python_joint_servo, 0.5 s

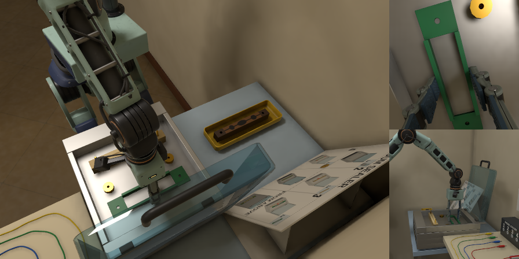R joints 33 40 26 97 -21 48 -80, 529 -127 125, -1 1 -100, -99 15 1, 49. Torso joints 363. Base. Camera 820 -252 805, -43 39 -81, 63 77 4
arm.servo_j([0.581, 0.692, 0.446, 1.700, -0.367, 0.844, -1.396])
arm.gripper.move(0.049)
torso.move(0.363)
base.move(0.000, 0.000, 0.000)

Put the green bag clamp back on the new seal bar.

arm.servo_j([0.613, 0.593, 0.484, 1.693, -0.317, 0.944, -1.431])
arm.gripper.move(0.039)
